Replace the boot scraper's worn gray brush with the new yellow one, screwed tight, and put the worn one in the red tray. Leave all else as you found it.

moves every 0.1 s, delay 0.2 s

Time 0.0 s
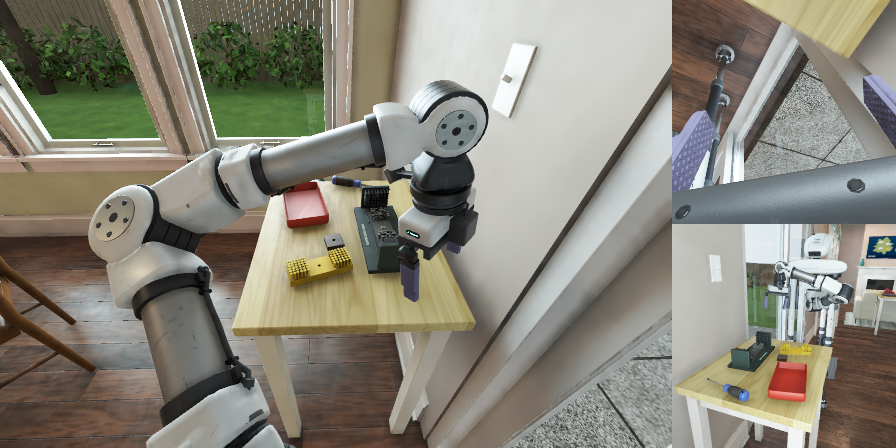C538 R540585325516599499571489569110e445557317 E480538

hold
E510503
E535512
E568523
E600534
E618540
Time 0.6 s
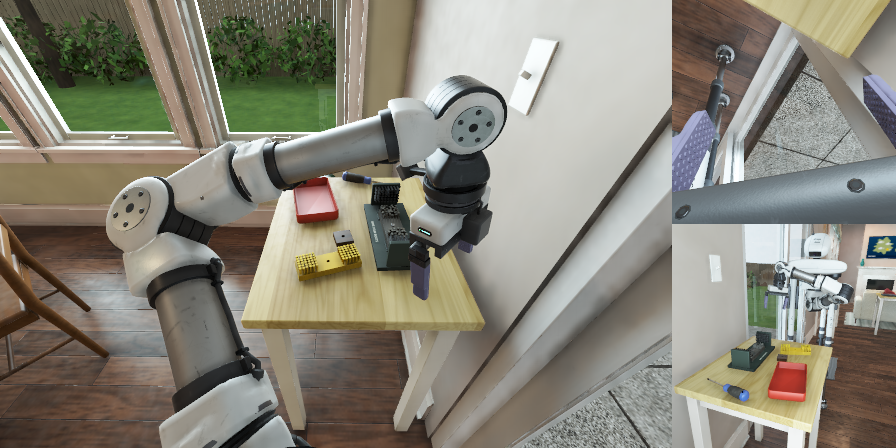C540 R550584320516599497578489561110e455556323 E486540

E617540
E598533
E564521
hold
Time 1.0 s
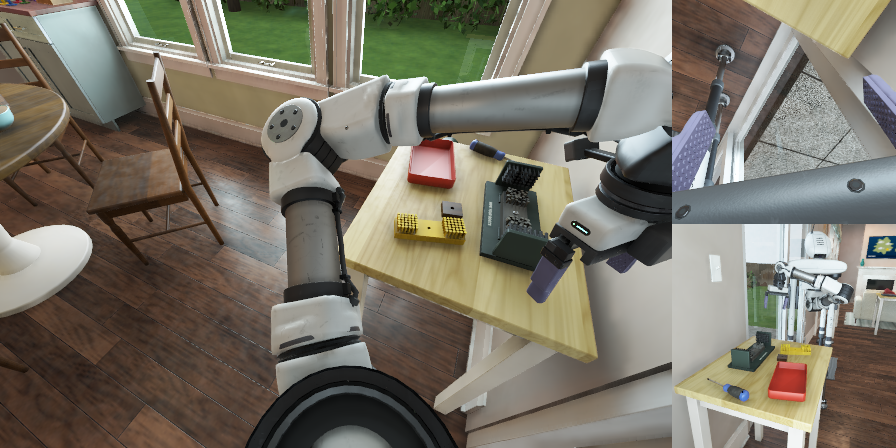C549 R585581290513599490598489518110e502553335 E514549

hold
hold
hold
hold
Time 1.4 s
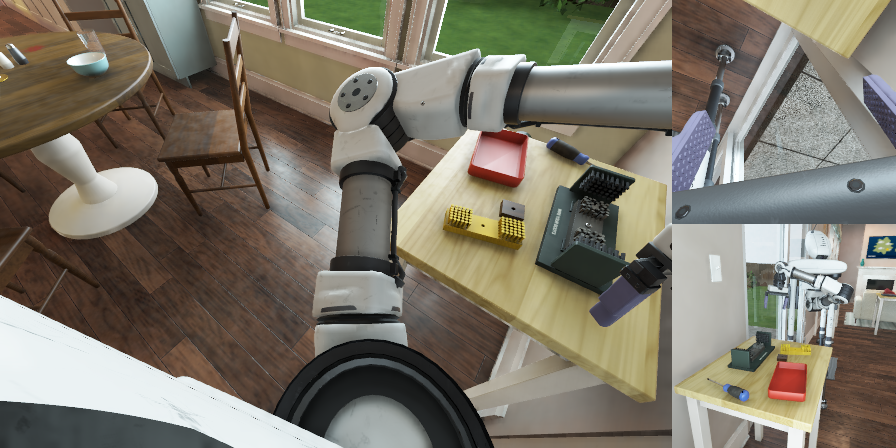C551 R591580280512599489599489507110e514553335 E520551

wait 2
B500501499
B501503498
B502505496
B503507494
B504509492
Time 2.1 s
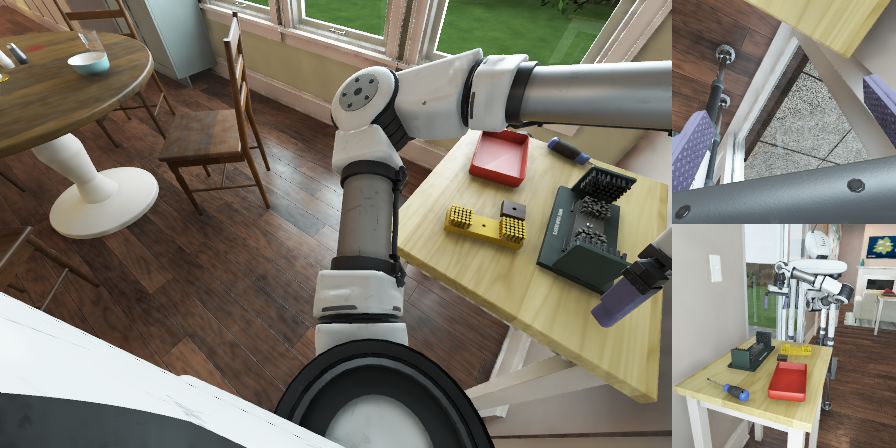C551 R591580280512599489599489507110e514553335 E520551

B505511491
B505514489
B506516487
B507518485
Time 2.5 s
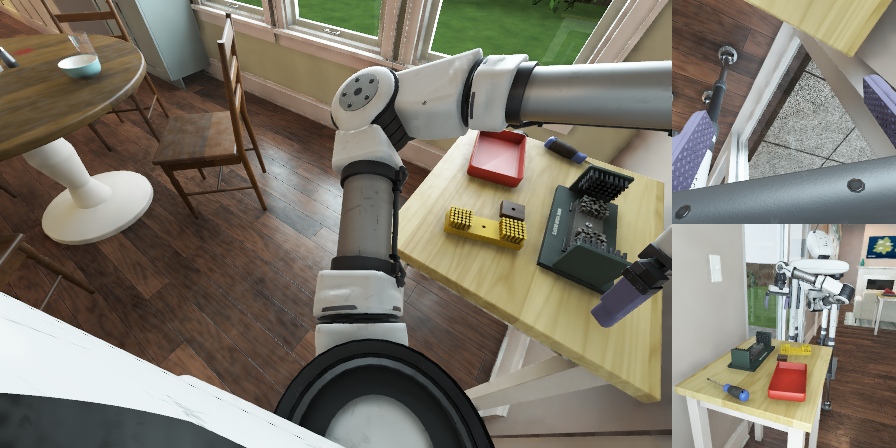C551 R591580280512599489599489507110e514552335 E520552

B508519484
B509521482
B510524481
B511526479
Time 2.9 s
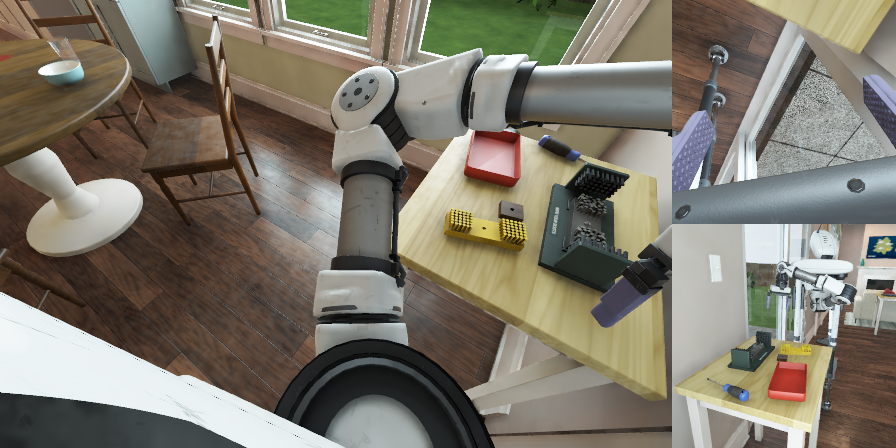C551 R591580280512599489599489507110e514553335 E520552

B511527478
B512528476
B513530474
B514533473
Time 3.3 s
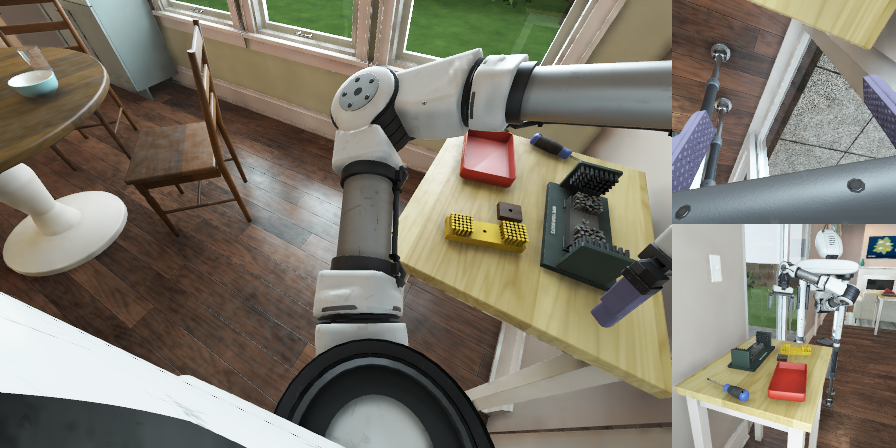C551 R591580280512599489599489507110e514552334 E520552

B514534472
B514535471
B515536470
B516538468
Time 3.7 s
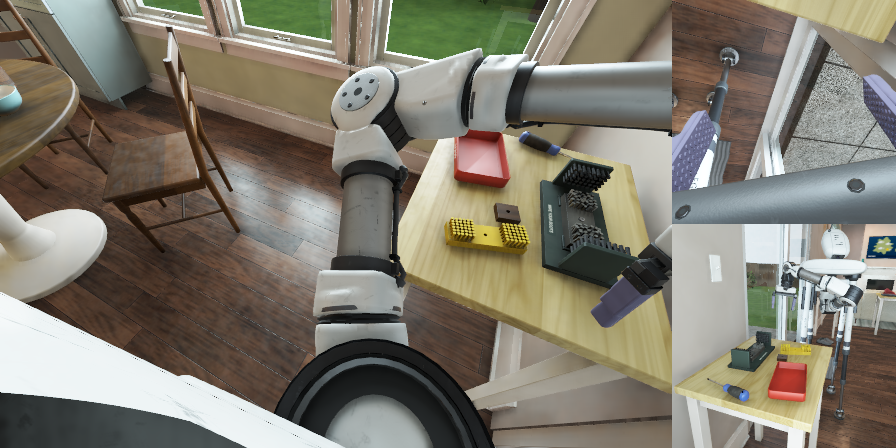C551 R591580280512599489599489507110e514553335 E520552

B517540467
B518541466
B518542466
B518542465
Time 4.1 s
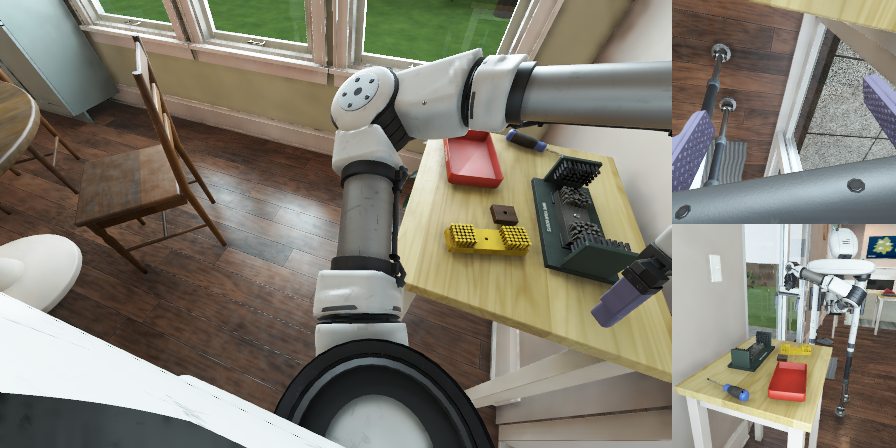C551 R591580280512599489599489507110e514553334 E520552

B518543464
B519544463
B520545462
B520546462
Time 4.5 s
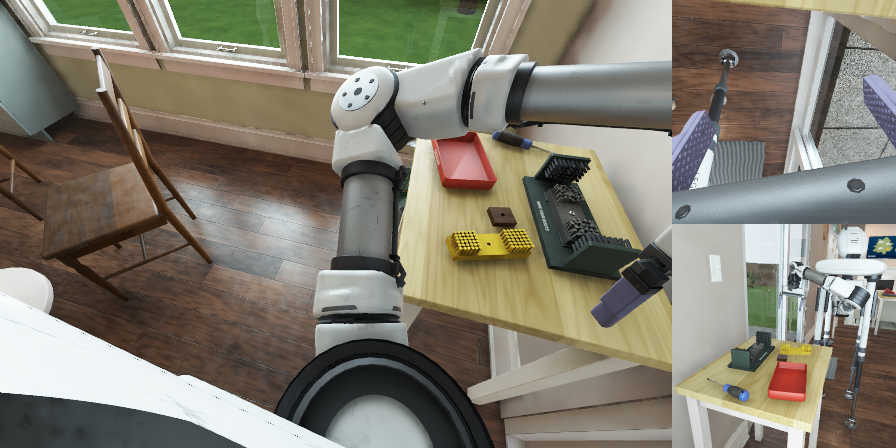C551 R591580280512599489599489507110e514553334 E520552

B520546461
B520547461
B520547461
B520547461
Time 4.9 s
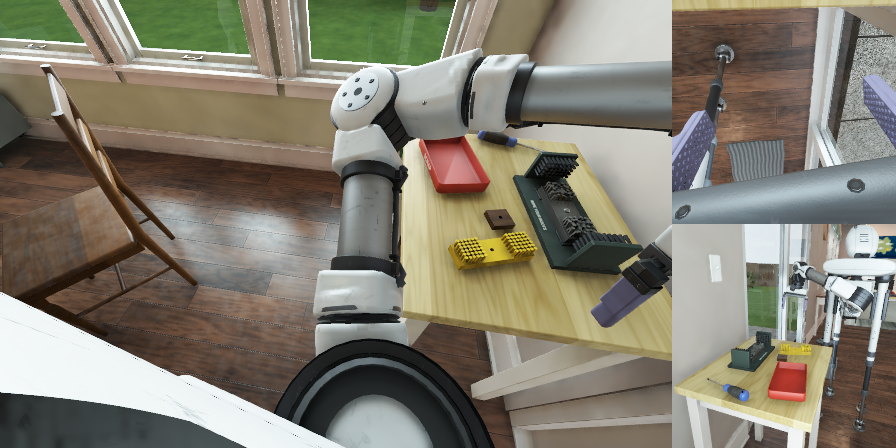C551 R591580280512599489599489507110e514553333 E520552

B521547460
B521548460
B521548460
B520548461
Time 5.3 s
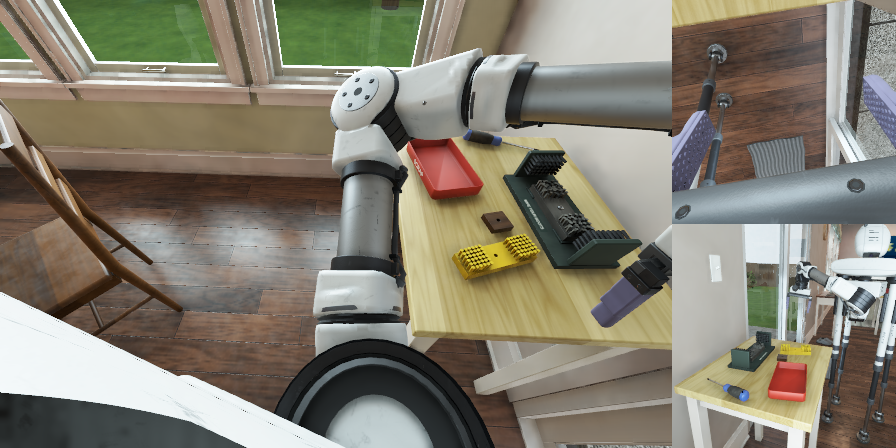C551 R591580280512599489599489507110e514552335 E520551

B520547461
B520547461
B521546461
B520546461
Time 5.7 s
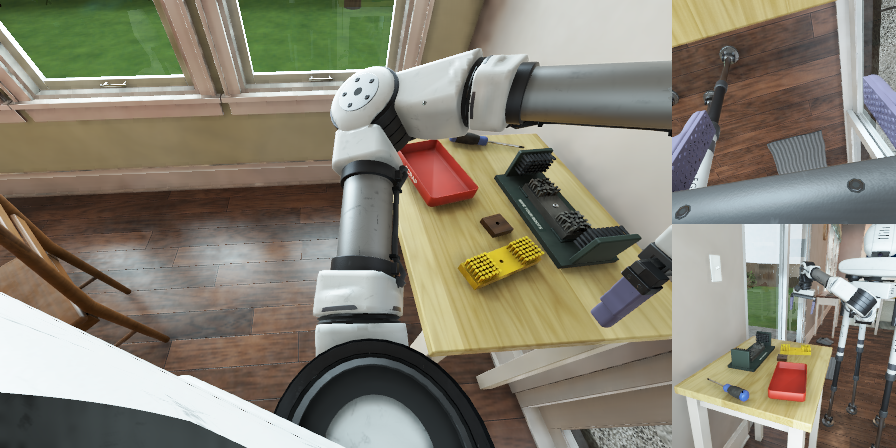C551 R591580280512599489599489507110e514553333 E520552

B520546462
B519545463
B519544463
B518543464
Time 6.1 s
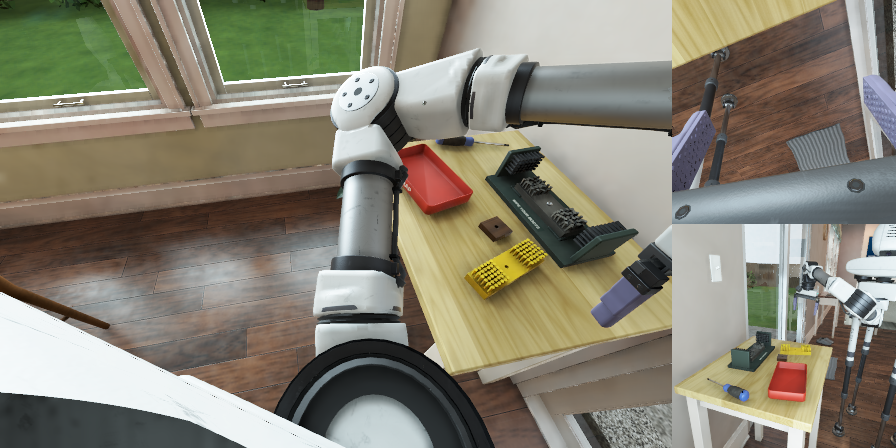C551 R591580280512599489599489507110e514553333 E520552

B518542465
B518541466
B517540466
B517539467
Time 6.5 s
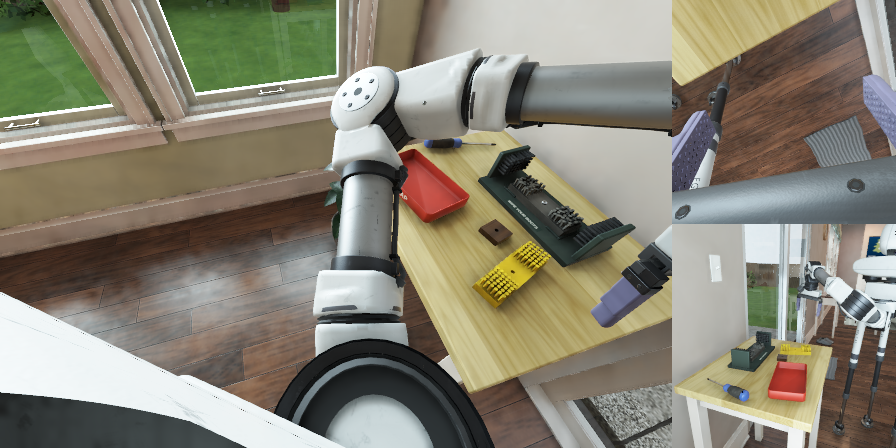C551 R591580280512599489599489507110e514553335 E520552

B516538469
B515536470
B514535471
B514533472
